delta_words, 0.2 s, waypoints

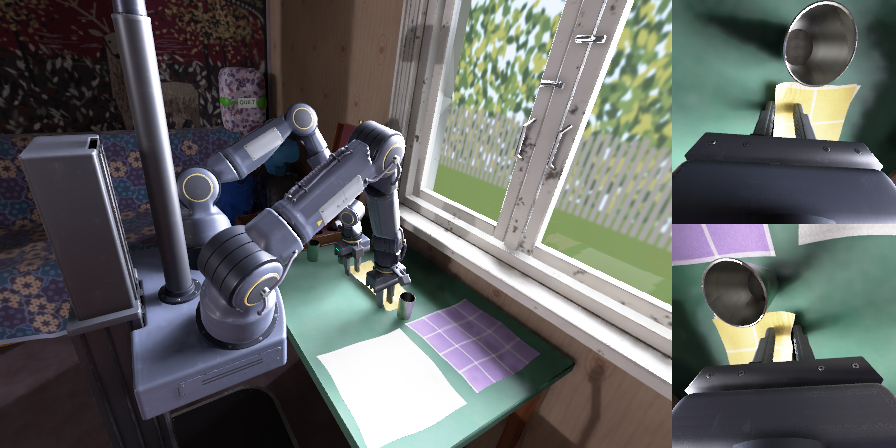R 189 654 804, 10 99 6, -86 11 -50, 26. L 97 654 963, 10 99 5, 86 -11 50, 27. Base. Camera 669, 3 45 89, 100 -6 0

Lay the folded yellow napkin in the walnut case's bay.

R right 3 down 1 away 1 tipaway 0 close 3 L right 4 down 2 away 3 tipaway 0 close 4 B500500500
